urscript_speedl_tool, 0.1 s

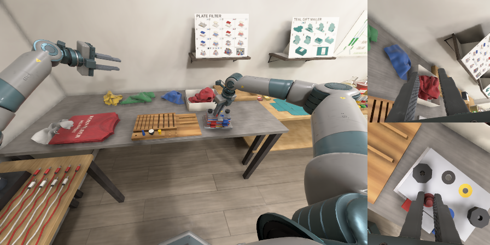R 222 499 668, -13 96 24, 88 0 47, 16. L -355 194 695, 52 35 78, 44 -89 11, 34. Base. Head -18 41. Camera 610, 0 66 76, 100 0 0

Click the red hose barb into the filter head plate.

speedl(in_tool([0.013, 0.003, -0.040, 0.00, 0.00, 0.00]), a=5) # right
rq_move(238) # right
speedl(in_tool([0.000, 0.000, 0.000, 0.00, 0.00, 0.00]), a=5) # left
rq_move(187) # left
set_base([0.000, 0.000, 0.00])
set_head([0.00, 0.00])
